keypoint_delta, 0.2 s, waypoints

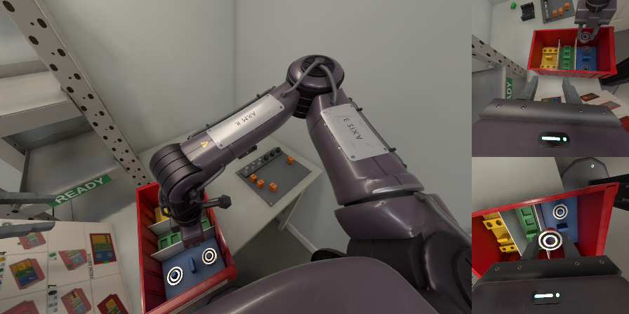R -118 481 165, -7 100 -3, 34 0 -94, 45. L -387 310 147, 46 77 45, 46 23 -86, 50. Base. Head -24 45. Camera 645, 0 71 70, 100 0 0

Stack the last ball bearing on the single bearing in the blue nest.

R459508459501499489500499509 L500500500501500500501500500 B500500500 E501500
